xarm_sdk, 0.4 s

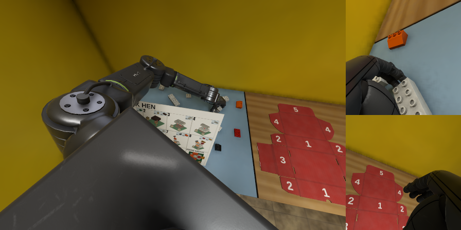R 461 -333 1262, 0 0 -100, 100 0 0, 81, tips 13 -10 103, 18 89 104, 3 90 105, -11 90 102, -24 88 86. L 572 88 859, 1 -1 -100, -91 42 -2, 60, tips 13 -2 105, 20 -74 106, 5 -75 105, -8 -34 55, -18 -33 49. Base. Head 40 61. Camera 103 41 1488, 36 31 -88, 65 -76 0
right.set_servo_cartesian([461.4, -333.3, 1261.8, -179.9, -0.1, 90.0])
right.set_gripper_position(850)
right.move_thumb(12.5, -10.4, 103.3)
right.move_index(17.8, 89.0, 104.3)
right.move_middle(3.3, 89.6, 105.3)
right.move_ring(-10.5, 89.9, 102.2)
right.move_little(-23.7, 87.8, 85.8)
left.set_servo_cartesian([572.5, 87.7, 858.9, -179.1, -0.2, -114.7])
left.set_gripper_position(634)
left.move_thumb(12.6, -2.0, 104.7)
left.move_index(20.0, -74.4, 105.7)
left.move_middle(4.9, -75.0, 105.4)
left.move_ring(-8.1, -33.7, 54.9)
left.move_little(-17.6, -32.6, 49.3)
base.move(0.0, 0.0, 0.0)
head.move(40.4, 61.3)

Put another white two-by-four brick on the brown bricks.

right.set_servo_cartesian([461.5, -333.2, 1261.8, -179.9, -0.1, 90.0])
left.set_servo_cartesian([572.6, 87.9, 866.1, -179.1, -0.2, -114.7])
left.set_gripper_position(467)
left.move_thumb(13.6, -16.2, 104.3)
left.move_index(19.2, -67.2, 105.4)
left.move_middle(4.9, -70.4, 104.9)
left.move_ring(-8.1, -33.7, 51.1)
left.move_little(-17.2, -32.6, 45.0)
base.move(0.0, 0.1, 0.0)
head.move(40.3, 61.3)
